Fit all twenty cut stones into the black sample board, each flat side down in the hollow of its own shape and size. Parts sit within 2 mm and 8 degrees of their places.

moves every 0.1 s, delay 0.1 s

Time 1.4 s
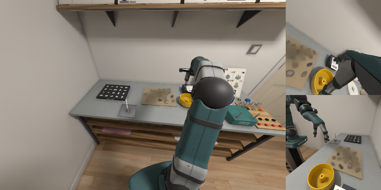C540 R588603415499600500537500593096t515488623i521606624m504606625e549542304 E487540

hold
Rm500498500
Ri498500500m500481499
Ri496500500m500456485
Ri495500500m501444462
Ri496500500m502456456
Rm502480467
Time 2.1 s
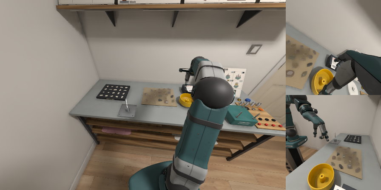C540 R588603415499600500537500593074t515488623i517605624m505549593e549542304 E487540

Rm501495485
Rm501498493
Rm500500495
R494500497500499500500
R485501492500498500500
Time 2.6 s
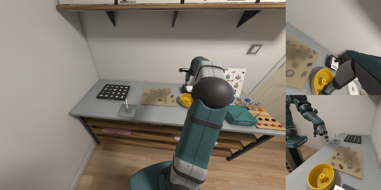C540 R587603414499600500537500593072t515488623i516605624m506544575e548541304 E487540

R473501485500496500500
R462501480500494500500
R453501475500493500500
R446502472500491500500
R444502471499490500500
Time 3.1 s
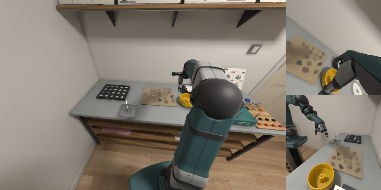C540 R569604404500600501528499596072t515488623i516605624m506544574e542536293 E487540

R443502471499490501500
R442502471499489501500
R441502471499488500500
R441502471500487500500
R441503471500487501500
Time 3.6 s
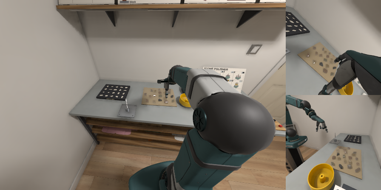C540 R539605389500600500507500600072t515488623i516605624m506544574e535533275 E487540

R440502471499486501500
R440502470499485501500
R440502470499484501500
R439502470499484501500
R439503470499483501500
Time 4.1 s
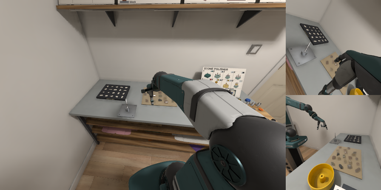C540 R510606373501600501479500598072t515488623i516605624m506544574e536533262 E487540

R439503469499483501500
R439502468499483501500
R438502469500483501500
R438502468500483501500
R439502468499483501500
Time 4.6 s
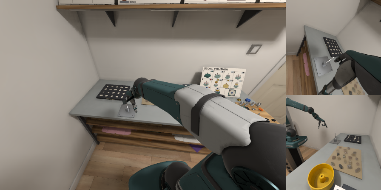C540 R476608356500600500447500585072t515488623i516605624m506544574e539533261 E487540

R439502468499483501500
R438502467499483501500
R439502466500484501500
R439502466500484501500
R441502467500486501500
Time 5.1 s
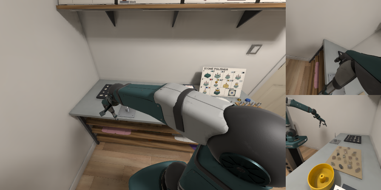C540 R446609341501600501424500565072t515488623i516605624m506544574e534532269 E487540

R445503469499487501500
R454502473499490501500
R464501479500493501500
R478501486500495501500
R490500493
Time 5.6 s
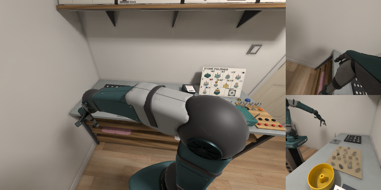C540 R425611330501600500414500551072t515488623i516605624m506544574e525533274 E487540

hold
hold
R499500499
hold
B500500499
B503500493
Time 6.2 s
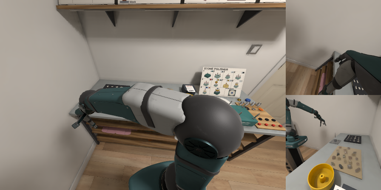C540 R424610329500600500414500550072t515488623i516605624m506544574e524533274 E487540

B507500482
B512500470
B517499459
R500500501 B522499448
R501500502 B525499440
